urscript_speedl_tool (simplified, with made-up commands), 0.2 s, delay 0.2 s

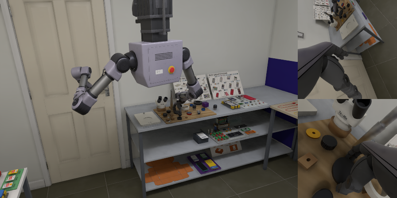R 242 836 1988, 0 100 1, -47 -1 88, 76, tips 15 2 124, 25 92 125, 5 93 125, -11 40 66, -27 38 59. L -499 505 1573, -39 91 17, -78 -23 -58, 96, tips 15 12 123, 26 -105 124, 5 -106 125, -16 -106 122, -40 -102 103. Base. Camera 1639, -2 33 94, 100 5 0

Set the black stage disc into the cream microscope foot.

right: speedl(in_tool([0.000, 0.000, 0.000, 0.00, 0.00, 0.00]), a=5)
right: rq_move(100)
right: set_thumb([0.002, 0.022, -0.002])
right: set_index([-0.003, -0.019, -0.001])
right: set_middle([0.000, -0.012, -0.002])
right: set_ring([0.000, 0.000, -0.011])
right: set_little([0.000, 0.000, -0.005])
left: speedl(in_tool([0.000, 0.000, 0.000, 0.00, 0.00, 0.00]), a=5)
left: rq_move(0)
left: set_thumb([0.000, 0.000, 0.000])
left: set_index([0.000, 0.000, 0.000])
left: set_middle([0.000, 0.000, 0.000])
left: set_ring([0.000, 0.000, 0.000])
left: set_little([0.000, 0.000, 0.000])
set_base([0.000, 0.000, 0.00])
